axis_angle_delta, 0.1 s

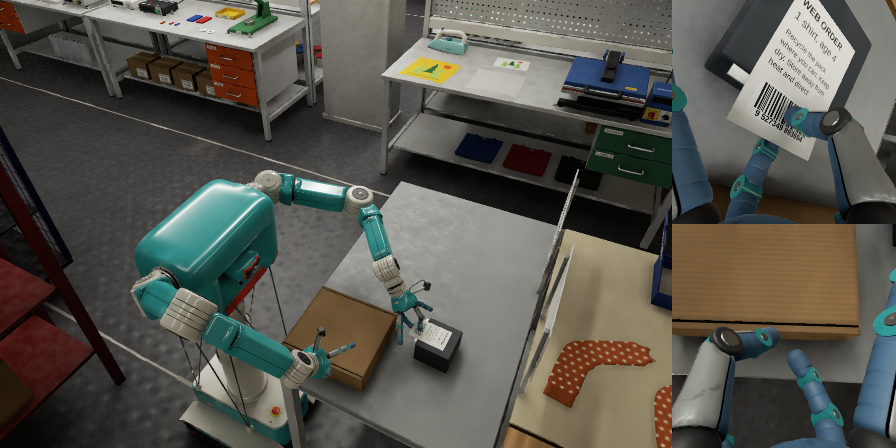R 486 -138 953, -1 67 -74, 72 -51 -47, 13, tips 0 -13 123, 93 0 111, 0 13 123, -91 0 113. L 665 131 880, 61 -23 -76, 77 -7 64, 1, tips 0 10 123, 92 0 112, 0 -5 122, -91 0 113. Base. Camera 892 -790 2131, -36 66 -66, 89 46 -3

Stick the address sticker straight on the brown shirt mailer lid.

right position: 0.0 0.0 0.0; rotation: -0.43 -0.80 0.41 0.2; gripper: 1.3; thumb: 0.0 0.0 0.0; index: 0.3 0.0 -0.3; middle: 0.0 0.0 -0.1; ring: -0.4 0.0 -0.4
left position: -0.2 0.1 -0.2; rotation: 0.26 0.96 0.07 0.3; gripper: 0.0; thumb: 0.0 -1.0 -0.5; index: -0.5 0.0 0.4; middle: 0.0 1.0 -0.6; ring: 0.2 0.0 0.1
base: 0.0 0.0 0.0
